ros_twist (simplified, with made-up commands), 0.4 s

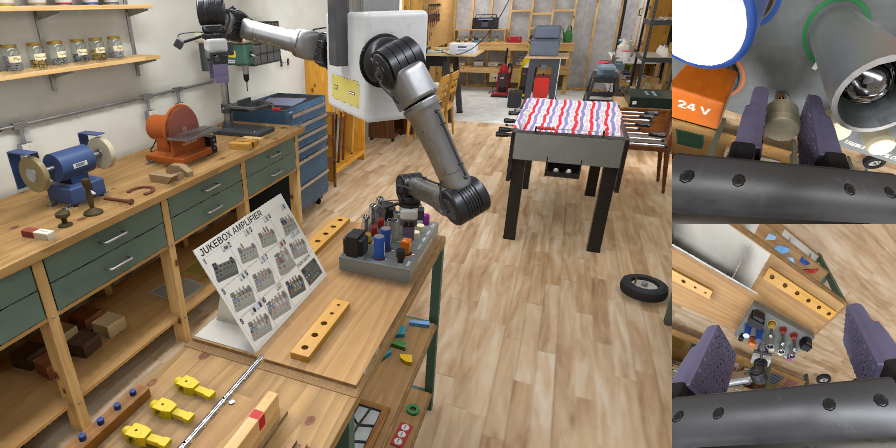R 415 -170 627, 0 0 -100, 0 -100 0, 94. L -111 46 110, 0 0 -100, -50 -87 0, 28. Base. Camera 624 1345 808, -32 -86 -41, -93 36 -2

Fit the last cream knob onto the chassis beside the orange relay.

right_twist: {linear: {x: 0.000, y: 0.000, z: 0.000}, angular: {x: 0.00, y: 0.00, z: 0.00}}
right_gripper: {position: 0.094}
left_twist: {linear: {x: -0.002, y: 0.000, z: -0.006}, angular: {x: 0.00, y: 0.00, z: 0.00}}
left_gripper: {position: 0.000}
cmd_vel: {linear: {x: 0.000, y: 0.000}, angular: {z: 0.000}}
